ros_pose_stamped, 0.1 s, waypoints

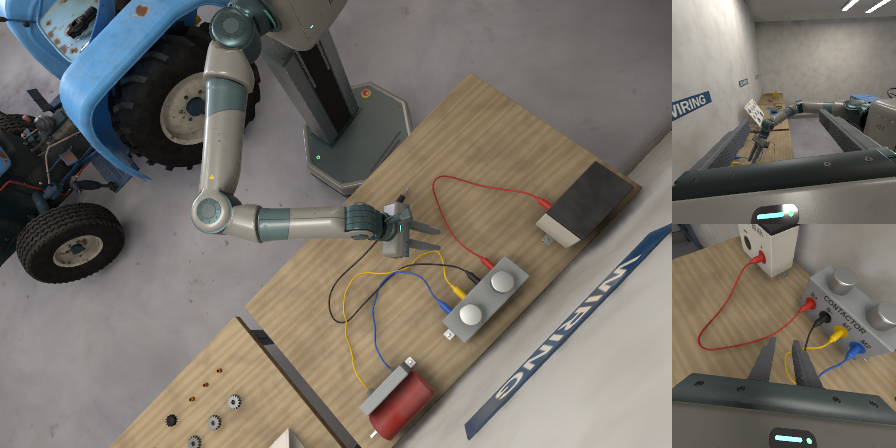R 704 -339 107, 52 35 -78, 57 -82 1, 30. L 545 87 572, -18 -98 -7, -98 17 10, 128. Base. Camera 837 -506 1181, -33 4 -94, 77 59 -24
right_pose: {position: {x: 0.7039, y: -0.3392, z: 0.1066}, orientation: {x: -0.900, y: -0.282, z: -0.317, w: 0.094}}
right_gripper: {position: 0.0303}
left_pose: {position: {x: 0.5450, y: 0.0872, z: 0.5723}, orientation: {x: 0.495, y: -0.539, z: 0.410, w: 0.545}}
left_gripper: {position: 0.1280}
base: {forward: 0.0000, left: 0.0000, turn_left: 0.000}

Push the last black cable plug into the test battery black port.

right_pose: {position: {x: 0.6027, y: -0.3265, z: 0.0966}, orientation: {x: -0.771, y: -0.542, z: -0.273, w: 0.191}}
left_pose: {position: {x: 0.5454, y: 0.0878, z: 0.5721}, orientation: {x: 0.495, y: -0.539, z: 0.410, w: 0.544}}
base: {forward: -0.0002, left: 0.0001, turn_left: 0.000}
